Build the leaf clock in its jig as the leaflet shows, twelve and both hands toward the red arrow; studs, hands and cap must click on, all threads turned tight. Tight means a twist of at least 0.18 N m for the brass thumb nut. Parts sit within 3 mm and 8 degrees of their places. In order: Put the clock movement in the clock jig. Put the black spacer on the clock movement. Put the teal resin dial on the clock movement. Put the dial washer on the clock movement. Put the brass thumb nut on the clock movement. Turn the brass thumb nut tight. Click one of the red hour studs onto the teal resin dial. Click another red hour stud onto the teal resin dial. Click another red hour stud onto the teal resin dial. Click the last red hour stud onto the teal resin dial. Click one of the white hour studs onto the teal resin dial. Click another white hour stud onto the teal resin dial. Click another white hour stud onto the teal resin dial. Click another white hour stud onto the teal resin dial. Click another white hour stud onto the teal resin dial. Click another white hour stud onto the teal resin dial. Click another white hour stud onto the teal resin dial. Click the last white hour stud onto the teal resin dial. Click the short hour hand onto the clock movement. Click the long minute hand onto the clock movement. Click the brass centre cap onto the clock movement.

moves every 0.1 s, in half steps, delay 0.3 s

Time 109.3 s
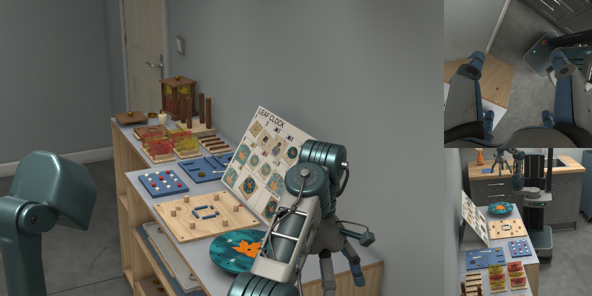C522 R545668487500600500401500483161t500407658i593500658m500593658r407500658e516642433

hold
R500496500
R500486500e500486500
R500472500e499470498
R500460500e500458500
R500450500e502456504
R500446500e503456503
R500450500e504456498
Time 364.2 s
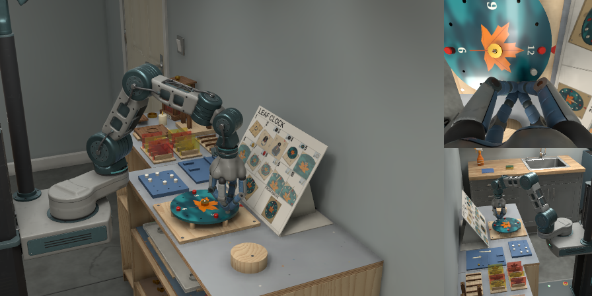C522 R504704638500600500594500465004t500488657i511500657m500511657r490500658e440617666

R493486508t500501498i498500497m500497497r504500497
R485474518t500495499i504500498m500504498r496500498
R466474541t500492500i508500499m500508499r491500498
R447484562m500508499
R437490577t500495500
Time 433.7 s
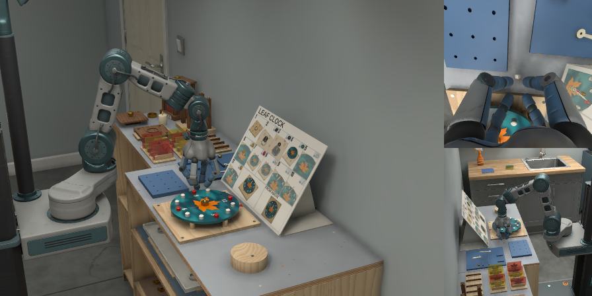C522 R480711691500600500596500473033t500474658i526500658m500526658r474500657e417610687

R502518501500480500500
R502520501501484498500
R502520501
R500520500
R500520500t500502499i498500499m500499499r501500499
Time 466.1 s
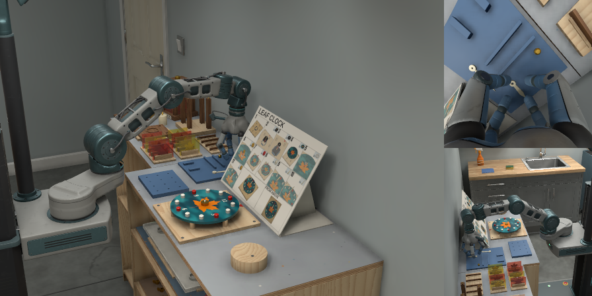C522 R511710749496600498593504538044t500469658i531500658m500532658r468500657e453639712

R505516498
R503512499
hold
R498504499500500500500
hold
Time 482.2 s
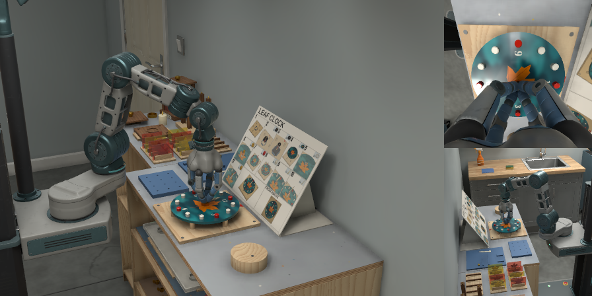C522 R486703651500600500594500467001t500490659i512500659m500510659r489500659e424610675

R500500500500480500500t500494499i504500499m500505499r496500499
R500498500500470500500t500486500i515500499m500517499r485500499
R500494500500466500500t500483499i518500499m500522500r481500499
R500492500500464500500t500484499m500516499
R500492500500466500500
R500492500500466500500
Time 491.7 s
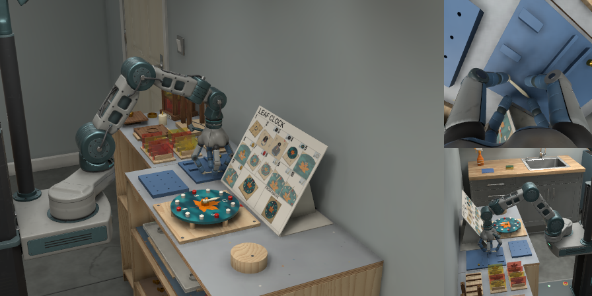C522 R491714728497600499597503523061t500461657i531500656m500541657r469500655e431620702

R500498500
hold
hold
R501478496
R502456490500498500500
R500448477500496500500
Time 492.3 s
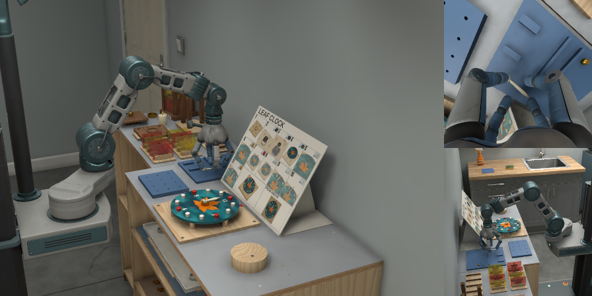C522 R490710728497600499597503523061t500461657i531500656m500541657r469500655e430619702

R501454462499494502500
R503466446499494502500
R505478429500494500500e486490474
R502488413500492500500e485490471
R502496403500492500500
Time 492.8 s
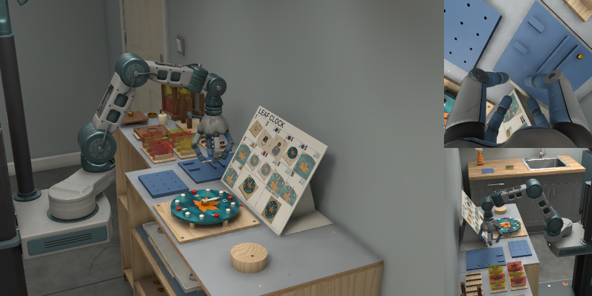C522 R491700722497600499596503527061t500461657i531500656m500541658r469500655e428616698

R505500395499494502500
R506500391499494502500
R504500393498494499500
R503500393498494499500
R503500393499494502500
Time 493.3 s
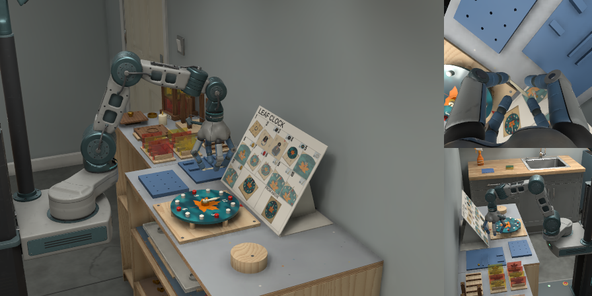C522 R492698697497600500594503533061t500461657i531500656m500541658r469500655e425613689

R505500393499494502500
R504502397498494499500
R504502408498494499500
R503502429
R502504454500498500500
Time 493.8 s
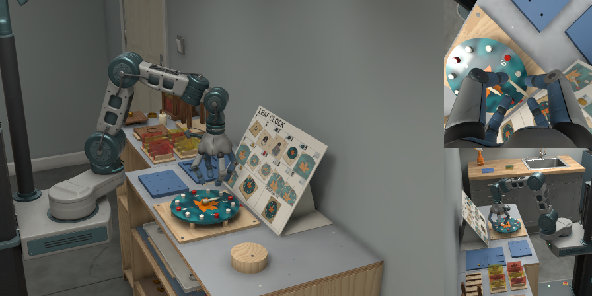C522 R493698668497600499592503539061t500461657i531500656m500541658r469500655e426611680

R499502478500498500500
hold
R500500500
hold
R502502501
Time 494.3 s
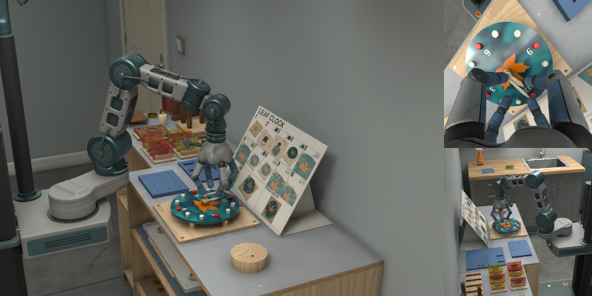C522 R494698654497600499591503542061t500461657i531500656m500541658r469500655e429611674

R502508501
R502514501
R499516502
R500516500
hold
R500506500
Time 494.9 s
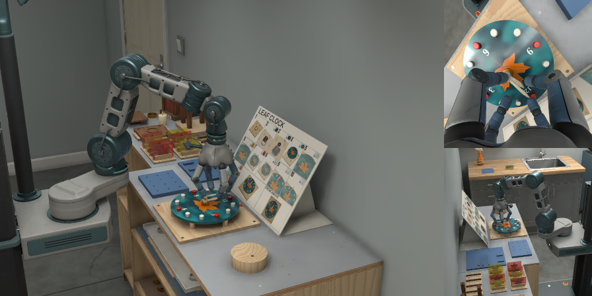C522 R494700654497600499591503541061t500461657i531500656m500541658r469500655e430611674

hold
hold
R502504501
R502502501
R500502500
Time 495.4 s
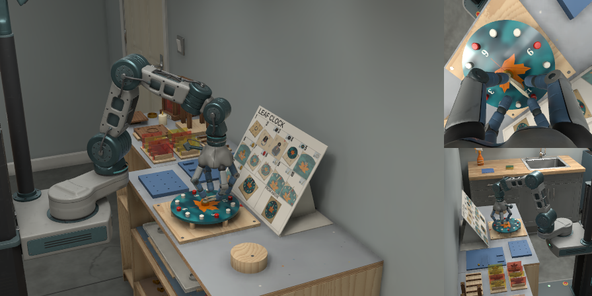C522 R494701654497600499591504541061t500462657i531500656m500542658r469500655e431611674

hold
hold
hold
R501502498
hold
R503502499
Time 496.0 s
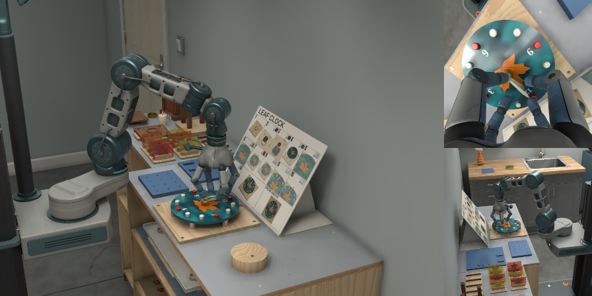C522 R494701655497600499591503541061t500462657i531500656m500542658r469500655e431611674

R502500501
hold
R501500503
hold
R499500502
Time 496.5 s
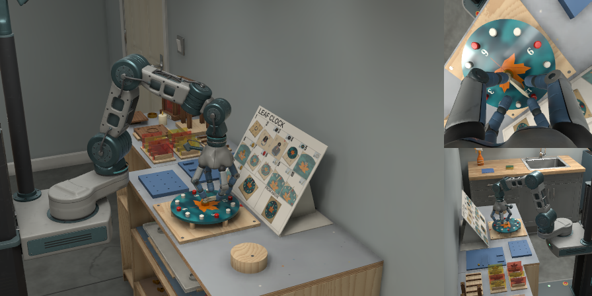C522 R494702654497600499591503541061t500461657i531500656m500541658r469500655e431611674

hold
R500500500
R500502500
hold
R500502500
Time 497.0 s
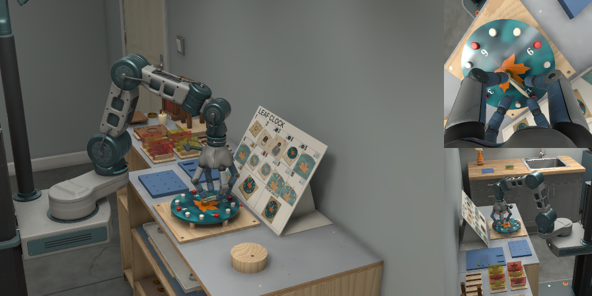C522 R494702655497600499591503541061t500461657i531500656m500541658r469500655e431611674

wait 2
R500504500
R500508500
R500510500
R500512500
R502512501
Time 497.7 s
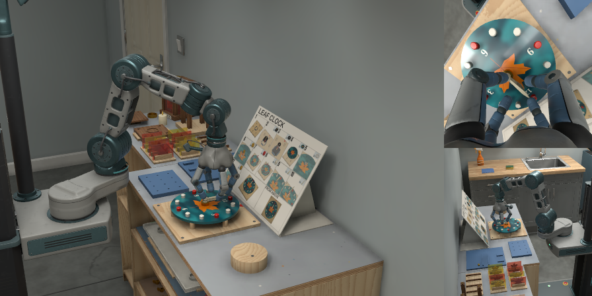C522 R494702654497600499591503541061t500461657i531500656m500541658r469500655e431611674

hold
R502506501
R502498501
R500492500
R500488500
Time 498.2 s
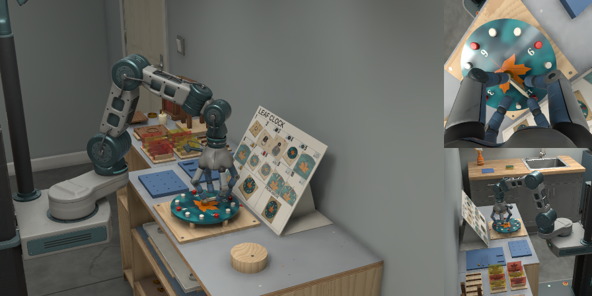C522 R494703654496600499591504541061t500462657i531500656m500541658r469500655e431611674

R500488500
R500488500t500504500i498500500m500493499r502500500
R500488500t500498501i505500502m500502501r495500502
R500490500
R500494500
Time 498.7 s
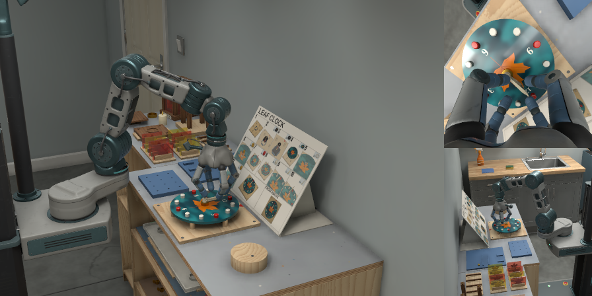C522 R494701654497600499591503541049t500466656i531500656m500534656r469500655e430611674

Rt500498501m500502501
hold
Rt500498501i503500501m500501501r497500501
Rt500489503i515500503m500511503r482500504
Rt500469505i544500504m500525505r450500502
Rt500456503i572500490m500544503r432500492
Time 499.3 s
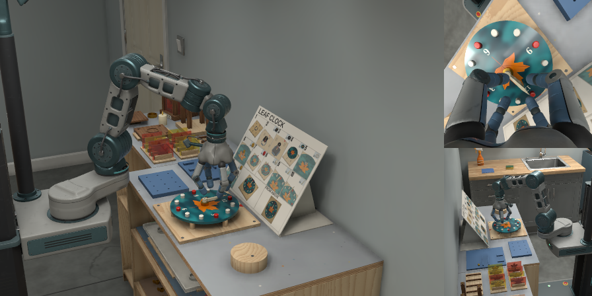C522 R494699655497600499591503541054t500464658i535500657m500536657r465500657e430611674

Rt500459499i567500484m500545499r430500479
Rt500473495i546500482r459500484
Rt500485495i521500487m500519495r478500487
Ri514500489m500510497r490500492
Rt500496499r492500493
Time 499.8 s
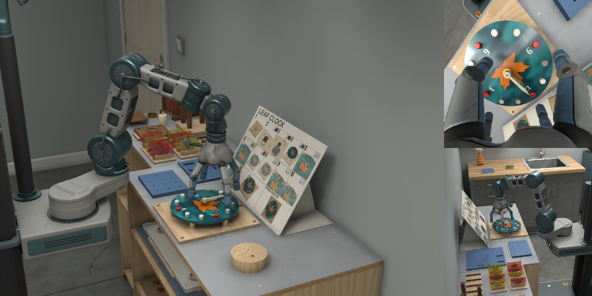C522 R494699654497600499591503541143t500417661i604500652m500579662r394500651e430611674

R498500506500496500500t500508500m500494499
R490500522500480500500t500512500i503500497m500489499
R482500542500466500500
R471500566500462500500t500510499m500490499
R465502583502462501500t500511500m500488500
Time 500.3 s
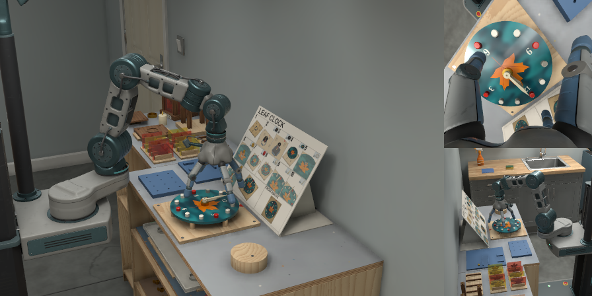C522 R493699655497600499590503544159t500411658i623500639m500590658r377500639e429611674

R460502590502462501500t500512500m500488500
R460502592502462501500t500512500m500488500
R459502594501462498500t500512500m500488500
R459502594501462498500t500512500m500488500
R459502594502460501500t500512500m500488500
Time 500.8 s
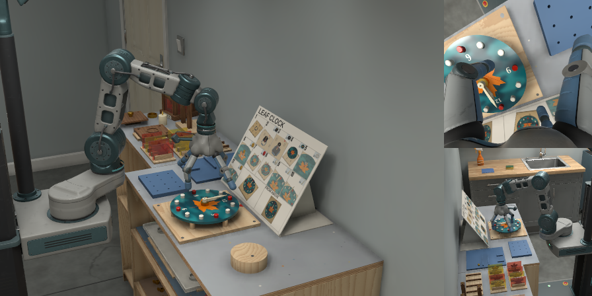C522 R485699675498600499569502573124t500430658i624500638m500572657r377500638e420609681

R463502593502460501500t500512500m500488500
R469502591502462501500t500512500m500488500
R476502589502462501500t500512491m500488499
R487502587502462501500t500512482m500488491
R496502586503462499500t500513472m500488482
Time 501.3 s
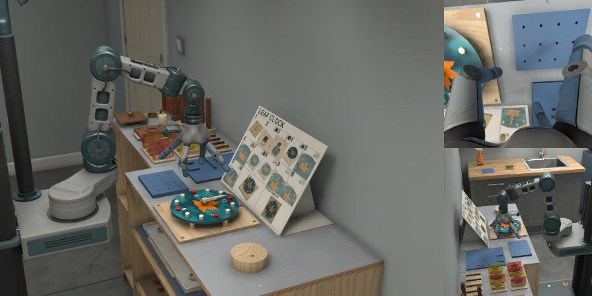C522 R474700700499600499538501592089t500448658i624500638m500555657r377500638e409608687

R505502585503462499500t500512478m500486472e516510532
R514502584503464499500t500511487m500488477
R526502586501474498500t500510496m500489485
R538502587501486498500t500506499m500490494
R551502587t500506499m500493498
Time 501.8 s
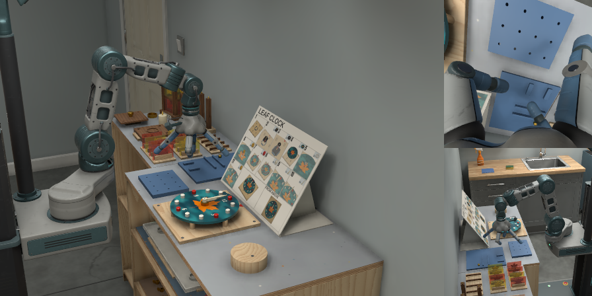C522 R472700724499600499503501600049t500468630i624500638m500536638r377500638e411610694

R559502588m500494499
R565504588t500501499m500499499
R564508586t500502499i498500502m500497498r503500503
R558516575t500500501i500500499m500499500r499500500
R548528560t500502500i499500501m500497499r502500502
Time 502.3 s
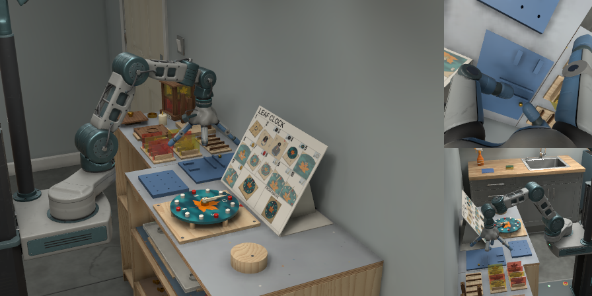C522 R484701748500600499494501600027t500478627i624500638m500524627r377500638e425617706

R534544540t500502499i496500504m500497499r505500505
R520556520t500500501i497500503m500499501r503500502
R511556506t500499500i502500498r498500498
R504544500t500499501
R501524498
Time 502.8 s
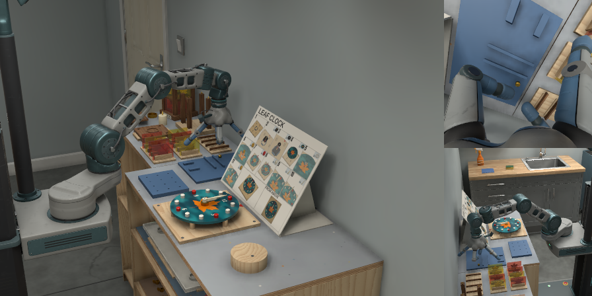C522 R496708764500600499494501600023t500480627i622500640m500521626r380500641e441632718

Rr498500498
hold
hold
R500510500502498501500
R500520500502496501500
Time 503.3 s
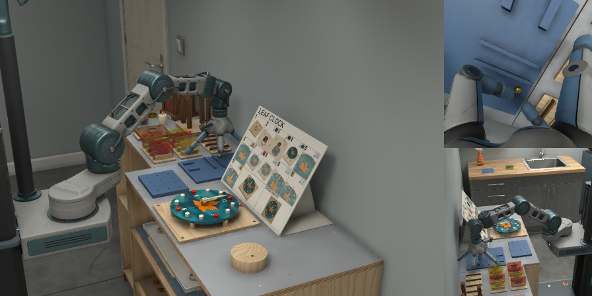C522 R497716765500600500494500600024t500479628i624500638m500522628r376500639e443635719

R500526500
R502526501
R500524500
R500520500
R500512500
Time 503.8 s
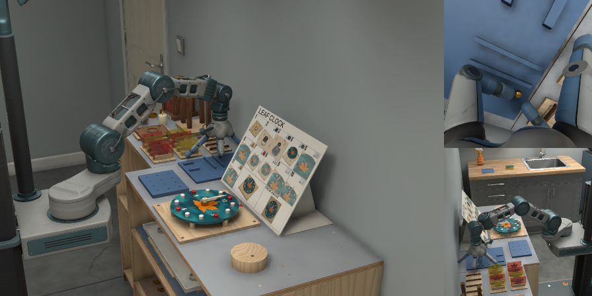C522 R497720765500600500492500600024t500479628i624500638m500522628r376500638e443636719

hold
Rt500499501r499500499
hold
Rt500504501m500496501
hold
Rt500504501m500496501
Rt500504501m500496501r501500500
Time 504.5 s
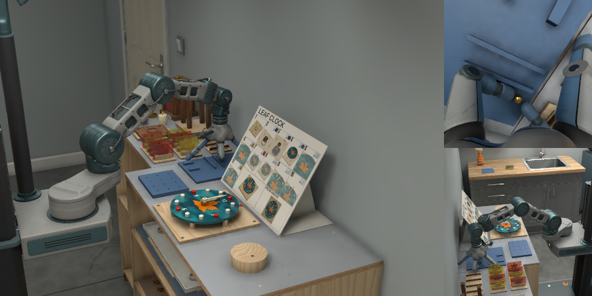C522 R497723765500600501492499600023t500479627i625500638m500521627r376500638e444637720

Rt500504501m500496501
Rt500504501m500496501
Rt500499500m500500501
Rt500499500i497500502m500499499r501500502
Ri496500504r502500502
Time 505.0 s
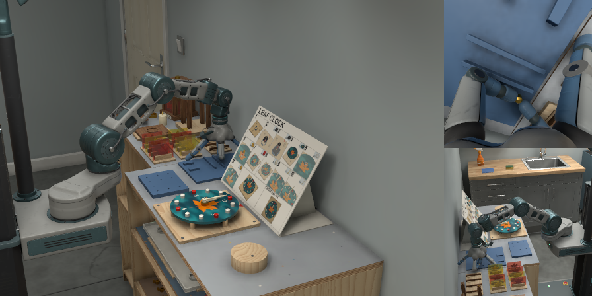C522 R497723765500600501492499600010t500486627i625500637m500515627r376500638e444637720

Ri494500505r503500503
Rt500501500i493500506r507500506
R498500499r506500505
R499496497e494504504
R501490498i493500505r506500505e494504504
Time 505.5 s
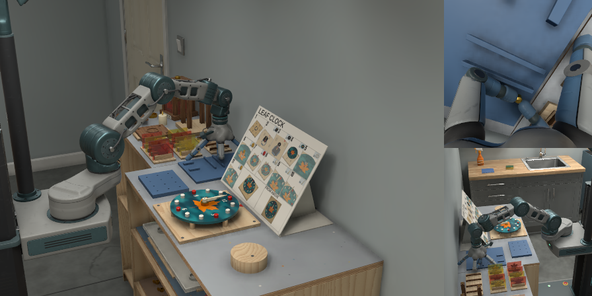C522 R497723765500600501492499600010t500486627i624500638m500514627r377500638e444637720

R500484500i493500505r505500504e496498500
R500472500i494500504r505500504e497490497
R498460499i497500502r505500504
R496444494
R492434486
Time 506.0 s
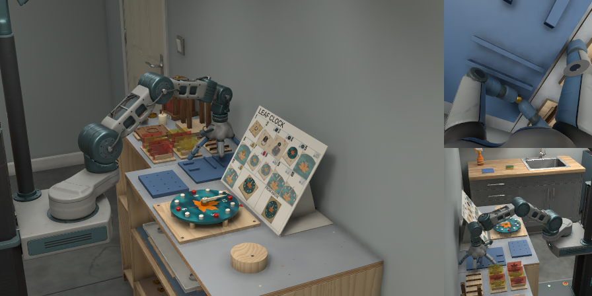C522 R497721765500600501492499600010t500486627i616500644m500515627r382500643e443637720

R485436477
R476448468
R467464456
R458476446
R451488437
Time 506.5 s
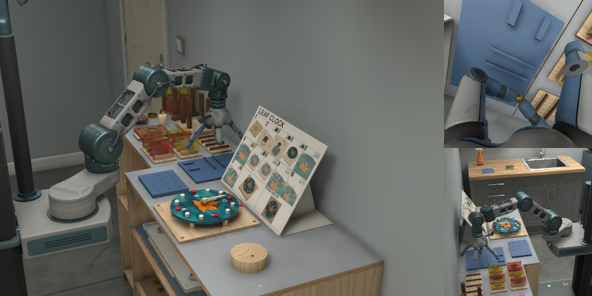C522 R494705761500600501492499600010t500486627i614500646m500515627r387500647e440630716

R447496429497500501500
R447500425
R449500424497502501500
R454500421497506501500
R460500419499510502500
